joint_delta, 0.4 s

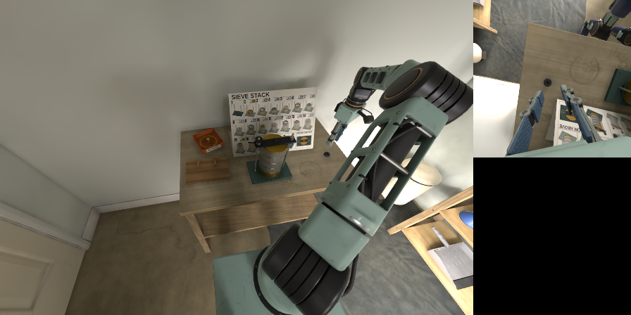R joints 56 55 28 65 -25 66 -56, 500 -418 121, -1 1 -100, -47 88 1, 43. Torso joints 340. Base. Head -10 50. Camera -4 121 692, 63 -11 -77, -17 -98 0

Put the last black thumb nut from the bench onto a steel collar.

R520578535480429458209500 B500500500
